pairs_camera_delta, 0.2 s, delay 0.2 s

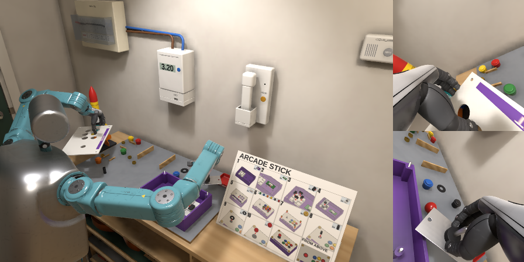R 43 199 1209, 1 89 46, -4 -46 88, 24, tips 16 27 124, 23 66 125, 7 65 126. L -506 -15 1464, 2 87 49, -15 49 -86, 65, tips 15 -7 124, 21 -88 125, 4 -86 126. Base. Camera 842, -1 -89 -46

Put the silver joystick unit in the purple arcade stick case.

R: position x=-27 y=+8 z=-29 rotation rx=-0.4 ry=-16.2 rz=-8.1 grip=-14 thumb thumb_x=+0 thumb_y=+18 thumb_z=-5 index index_x=-1 index_y=-6 index_z=-1 middle middle_x=-1 middle_y=-13 middle_z=-5 | L: position x=+0 y=+0 z=-1 rotation rx=-0.4 ry=+0.0 rz=+0.1 grip=-15 thumb thumb_x=+2 thumb_y=-30 thumb_z=-4 index index_x=-1 index_y=+20 index_z=-2 middle middle_x=+0 middle_y=+9 middle_z=-1 | base forward=+0 left=+0 turn_left=+0.0
